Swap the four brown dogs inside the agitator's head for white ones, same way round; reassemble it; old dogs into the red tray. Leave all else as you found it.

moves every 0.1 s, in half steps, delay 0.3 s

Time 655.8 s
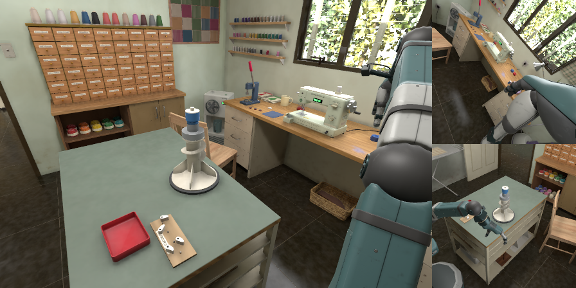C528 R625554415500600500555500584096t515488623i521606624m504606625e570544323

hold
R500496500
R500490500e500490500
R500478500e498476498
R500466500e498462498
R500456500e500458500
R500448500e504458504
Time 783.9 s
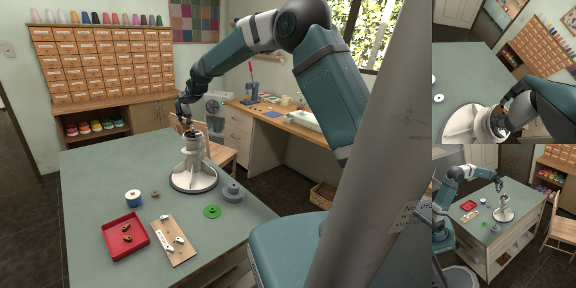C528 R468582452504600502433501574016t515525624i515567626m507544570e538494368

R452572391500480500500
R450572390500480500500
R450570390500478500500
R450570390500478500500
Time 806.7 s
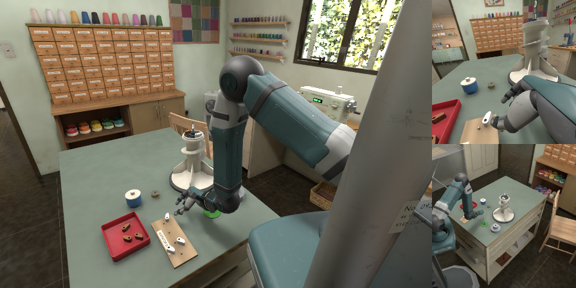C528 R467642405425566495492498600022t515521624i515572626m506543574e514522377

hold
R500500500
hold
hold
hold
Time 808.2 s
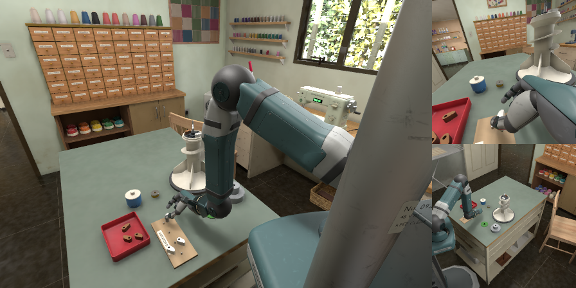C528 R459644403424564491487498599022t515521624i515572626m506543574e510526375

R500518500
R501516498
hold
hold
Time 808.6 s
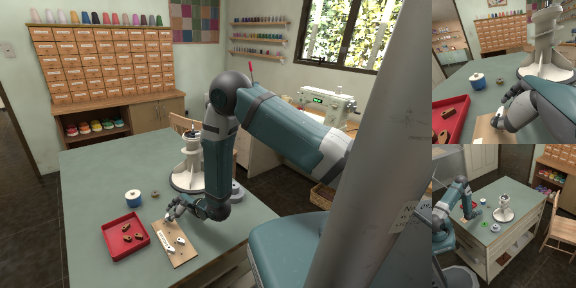C528 R459648403424565491487498599022t515521624i515572626m506543574e508529376

R500500500
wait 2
R502500501t500506500i500493500
hold
Ri500493500
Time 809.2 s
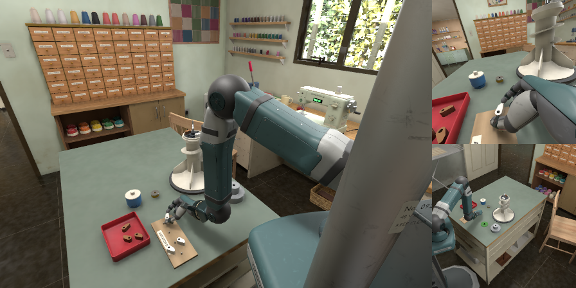C528 R458649402424564491487498599022t515521624i515572626m506543574e508530376

Rt500501500i500497499
Rt500502499i501495498m500500499
R498500499t500503499i501496499m500500497
hold
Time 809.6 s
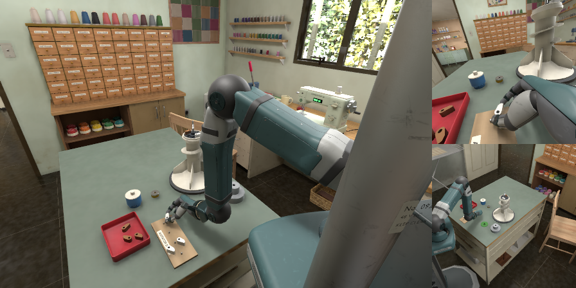C528 R459649402424564491487498599016t515525625i515567626m506543574e508530376

Ri500498500
R498500499503494488500
R496496500506484468500
R494494504510474451500
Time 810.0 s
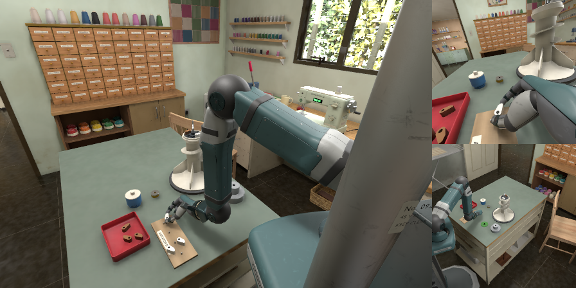C528 R458649402424564491487498599016t515524624i516567626m507544572e508531376

R492494503512468450500
R491496500515464454500
R492496498517462459500
R494496499517462464500
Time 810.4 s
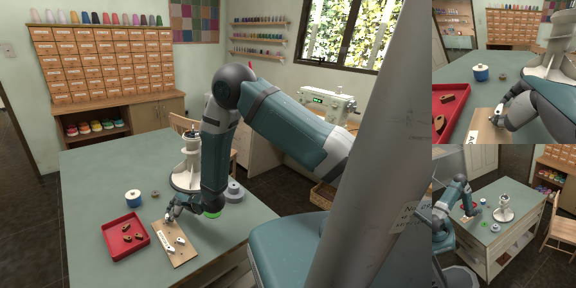C528 R458649403446583486471498596016t516525624i515567626m507543571e511522373

R493498501518460466500
R494500499514468476500
R498500499508482488500
R500500500
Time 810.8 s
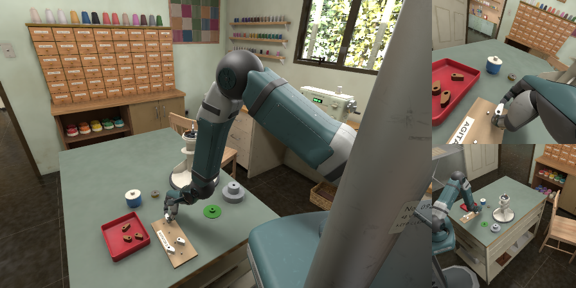C528 R458649403475596486446498584016t516525624i515567626m507543571e512517371

R500500500500500500500
hold
R500500500t500501500i500498500m500500499
R500500500t501500500i500499500m500500501
Rt500498500i500502500m500500501
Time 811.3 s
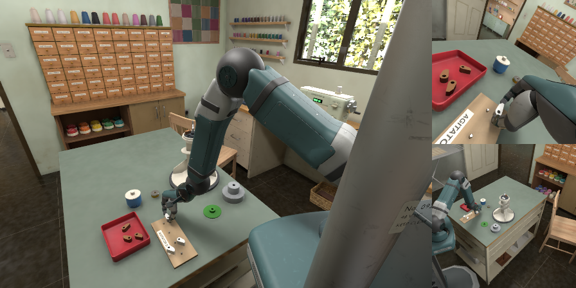C528 R458649402481597488439498579016t516525624i515567626m507543571e512517370

Rt500496500i500505500m500500501
Rt500496500
Rt500498500i500505500
Ri500502500m500500501
Rt499501500m500500502
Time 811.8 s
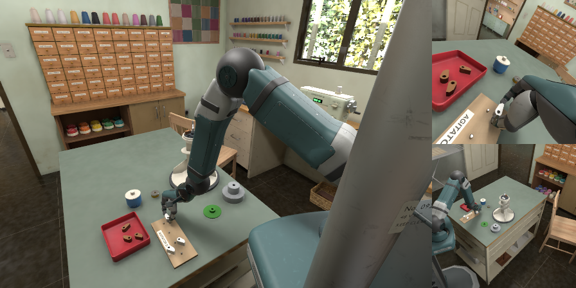C528 R458649402481597488439498579020t516522624i515570626m507544572e512517370

hold
R500496500
R502496501
hold
hold
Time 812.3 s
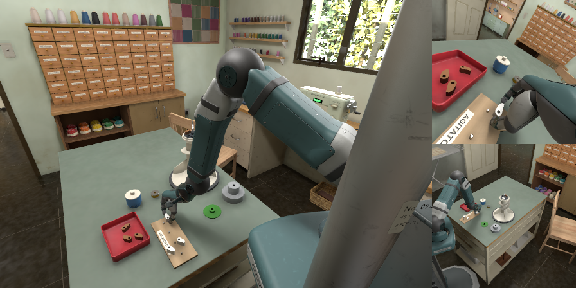C528 R458649402481597488439498579022t515521624i515573626m507543574e512517370

hold
R502500501493514510500
R504500500486528520500
R504500500490522517500
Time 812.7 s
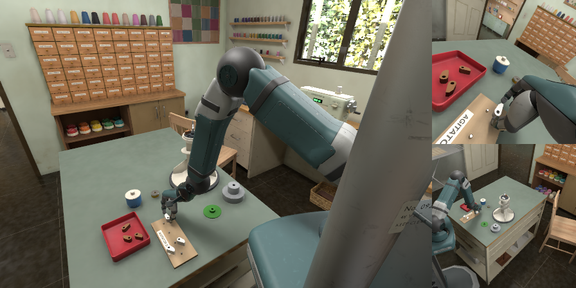C528 R458649402481597488439498580022t515521624i515573626m507543574e513516370

hold
R500498500499502502500
hold
hold
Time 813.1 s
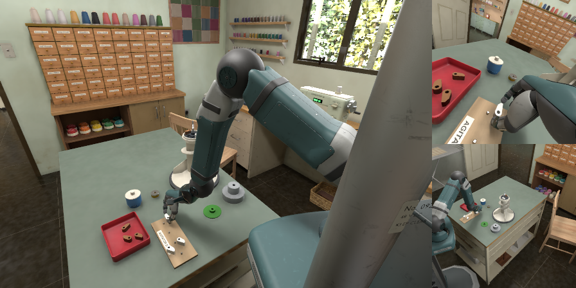C528 R458649402470594485450498587022t515521624i515573626m507543574e512517371

Rt500505500i500493499
hold
Rt500505500i500494500
Rt500499500i499500500
Rt500502499i500498499m500500499
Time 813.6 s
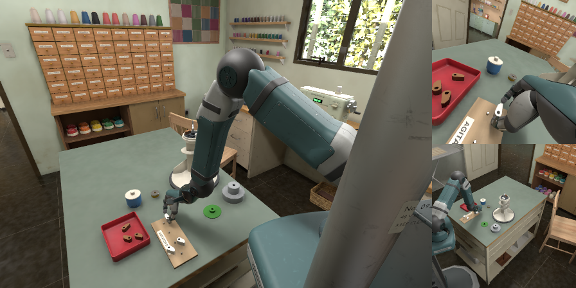C528 R458649402469594485451498587018t515523624i515570625m507543574e512517371

R500502500m500500498
R500502500501498498500t500504499i500497499m500500497
R498500499508484488500
R496498500515468478500
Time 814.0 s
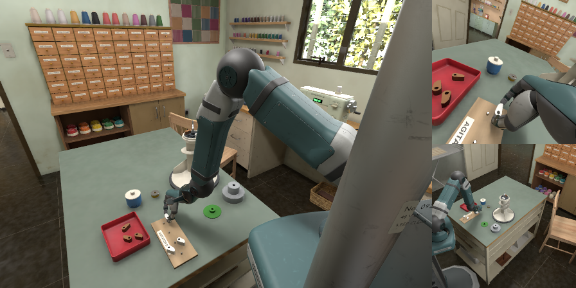C528 R458649402469594485451498587016t515524624i515568625m507544573e512517371

R495500497521460474500t500503500i501497500
R495500497521458474500
R495500496522458477500
R495500496524456478500
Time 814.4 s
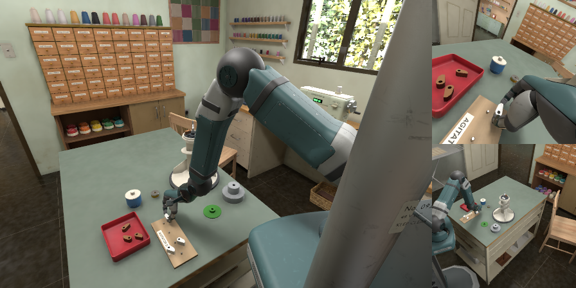C528 R458649402481597488439498579016t515525624i515568625m507544571e512516370

R496502494526456481500
R496502494525460485500
R498502495515474492500
R499500497506490496500
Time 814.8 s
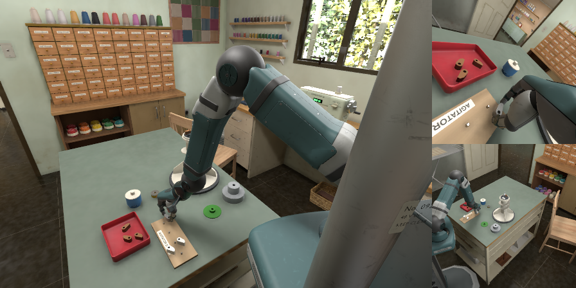C528 R457649402499600502417498556016t515525624i515568625m507543571e512516368

hold
hold
Rt500501500i500498500
Rt500501500i500499500
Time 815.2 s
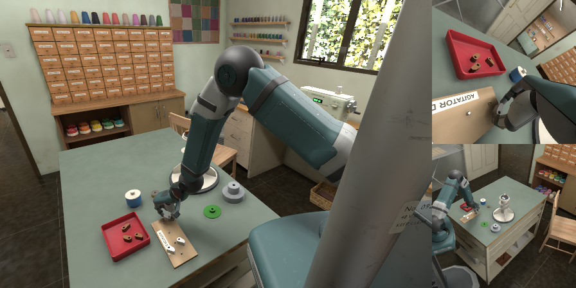C528 R457649402503599511410498543016t515525624i516568625m507543571e511516368

Rt500498500i500502500
Rt500496500i500504500
hold
Rm500500501
R500500500i500501500m500500502
R502500501i500501500m500500503
hold
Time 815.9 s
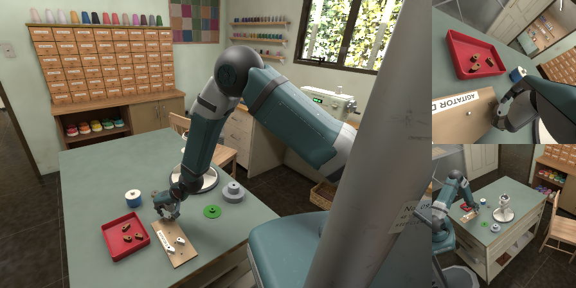C528 R457649402503599511410498543022t515521624i515572626m507543571e511516368

R500498500
R500496500
hold
hold
hold
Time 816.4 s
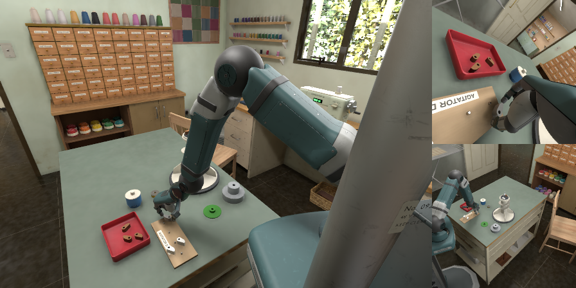C528 R457649402503599511410498543022t515521624i515573626m507543574e511515368

R500500500508492502500
R500502500514486502500
R500502500513488501500
hold
R501500498
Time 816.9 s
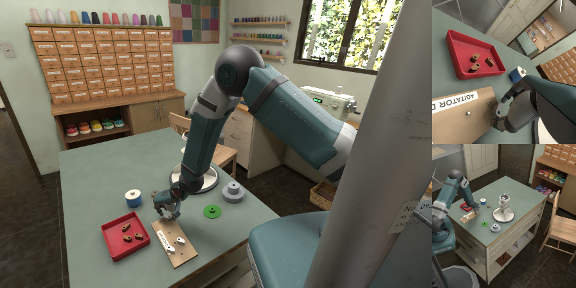C528 R457649402502599515408496540022t515521624i515573626m507543574e511516368

hold
hold
R498500499
Rt500506500i499494500
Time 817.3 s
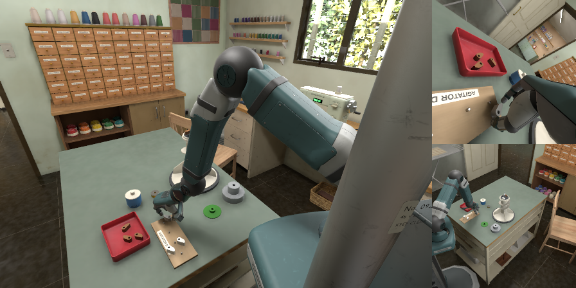C528 R457649402501598519407494536022t515521624i515573626m507543574e511516368

hold
Ri500494500
Rt500502500i500496500
Rt500503499i501495499m500500499
Ri501496499m500500498
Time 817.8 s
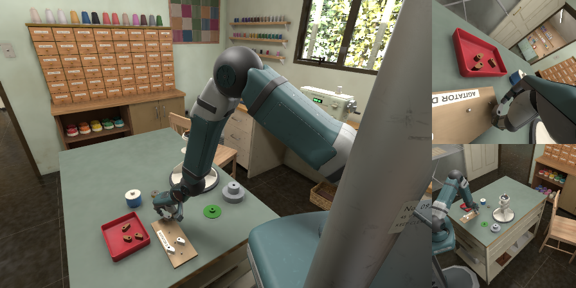C528 R457649402501598519407494536016t515525625i515569626m507543574e511516368

Rt501505499i501495499m500500497
hold
R502496501
R502488501
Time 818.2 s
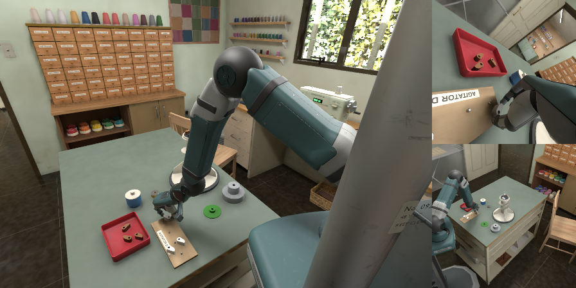C528 R457649402501598519407494536015t515525624i515567626m507543572e511516368

R502476501
R500464500
R502444505
R504422515500502500500
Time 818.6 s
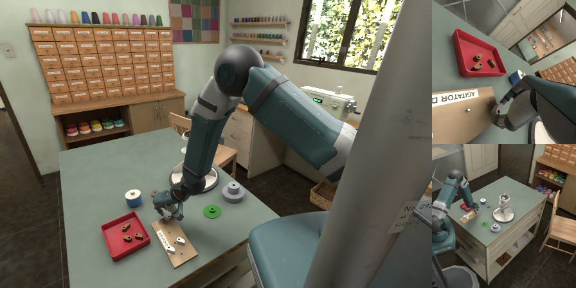C528 R457647402501598519407494536015t516526624i515567626m507543571e512514367

R511402534500506500500
R517390554500512500500
R522388570498514499500
R527388579498516499500
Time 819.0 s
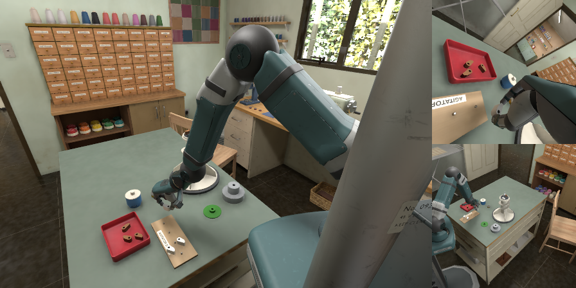C528 R458632405502598519408494538015t516526624i515567626m507543571e520504364

R527390583500516500500
R527390583500516500500
R528392586500516500500
R528392586501514498500
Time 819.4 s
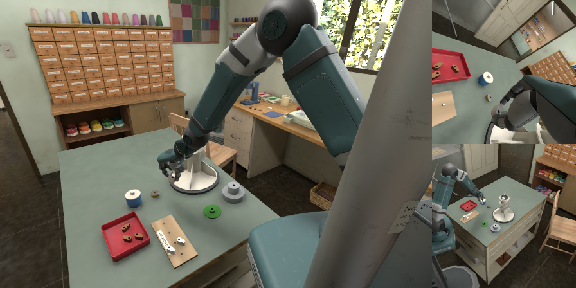C528 R463609420504598518412494548015t516526624i515567626m507543571e533493361

R532396592501516498500
R535406600500516500500
R537424610500518500500
R539446620500518500500
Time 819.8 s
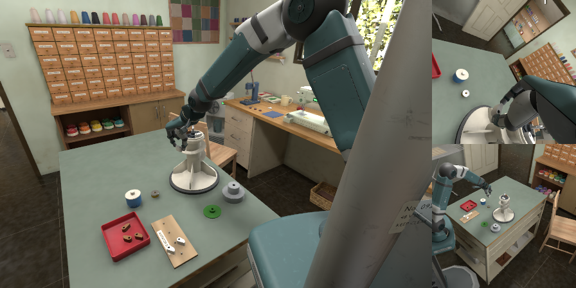C528 R468587437506598518418495557015t516526624i515567626m507543571e541489360

R539468620502518501500
R536488607502516501500
R530498582502512501500
R521502554
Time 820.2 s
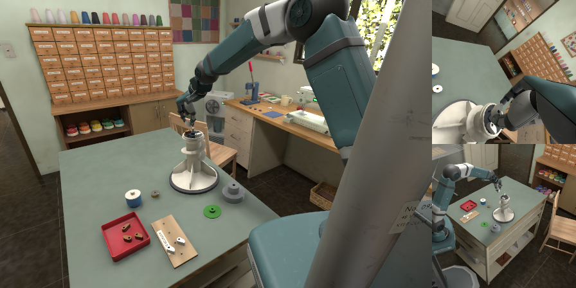C528 R475575460508598516426495567015t516526624i515567626m507543571e542492368

R512502530503504499500
R506502511
R501502503500500500500
hold
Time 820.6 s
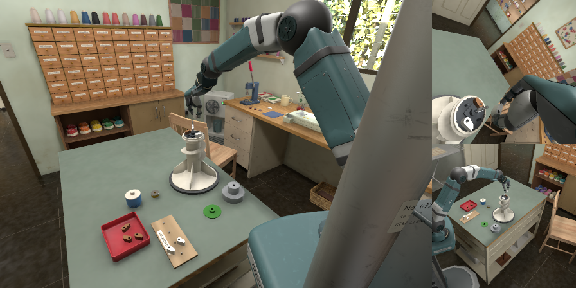C528 R480575473509598516430495571015t516526624i515567626m507543571e542497374

R502498501
R500498500
hold
hold
hold
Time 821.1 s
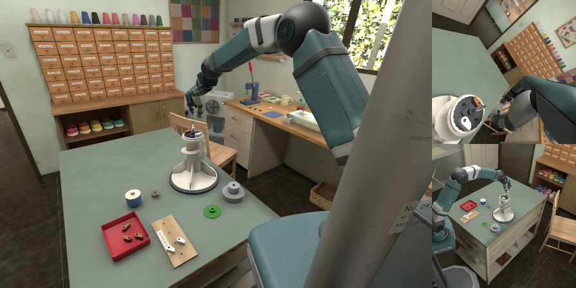C528 R480575473509598516430495572015t516526624i515567626m507543571e542497375

hold
R502514501
R504530502
R504552502501498498500
R502564501
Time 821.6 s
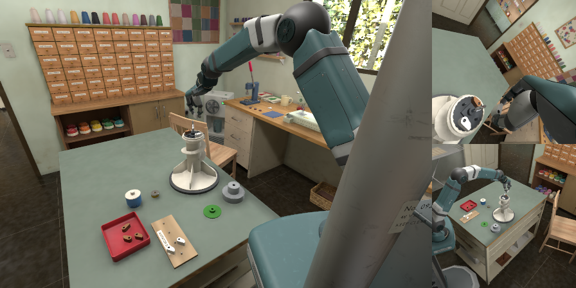C528 R480575473509598516430495572015t516526624i515567626m507543571e542497375

R500560500
R500542500
R500528500
R500522500
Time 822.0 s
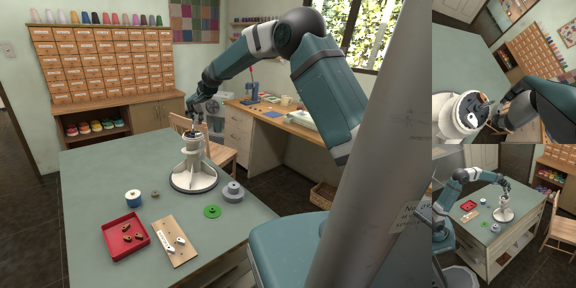C528 R480586473510598517430495571015t516526624i515567626m507543571e540500378

R500518500
R502516501
R502510501
R500504500
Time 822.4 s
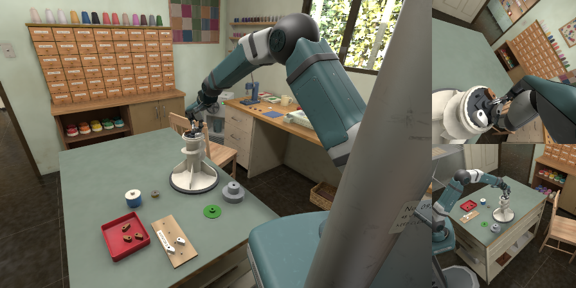C528 R480592473510598517430495571015t516526624i515567626m507543571e539502379

hold
hold
R502500501
hold
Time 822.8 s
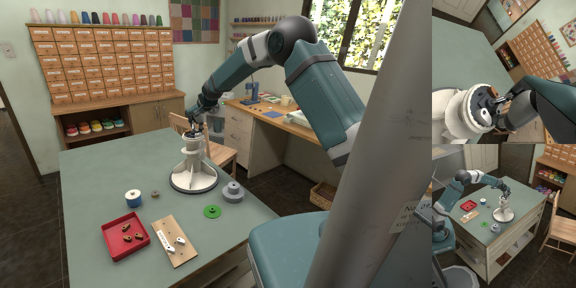C528 R480593473510598517430495571015t516526624i515567626m507543571e539502380

R500500500
R500500500
hold
hold
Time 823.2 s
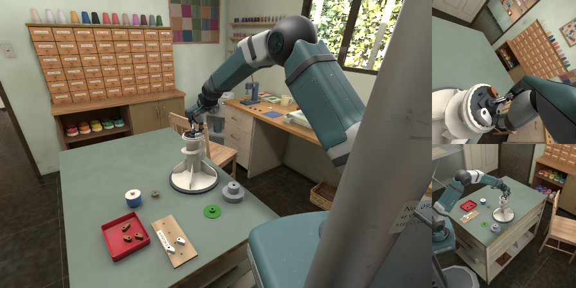C528 R480593473510598517430495571015t516526624i515567626m507543571e539502380

Rt500502500i500498500m500500499
Rt500499500i500499500m500500499
Rt500498500i500502500m500500501
Rt500496500i500505500m500500501
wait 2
Ri500503500
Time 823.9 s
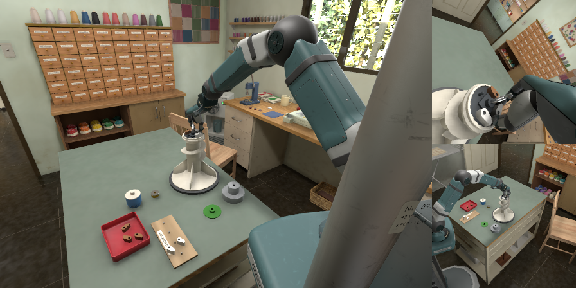C528 R480593473510598517430495571017t515523625i515568626m507543571e539502380

Ri500501500
hold
hold
R500494500t500498500
R500484500
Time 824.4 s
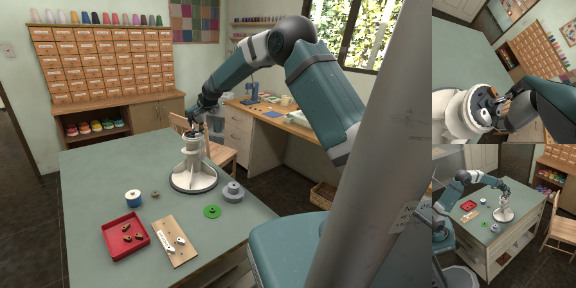C528 R480593473510598517430495571021t516522624i515572626m507543571e539502380

R500472500t500500499i500501500
R501462498t500501500i500500499m500500502
R500456500
R498454499m499500502
R498456499m499500502
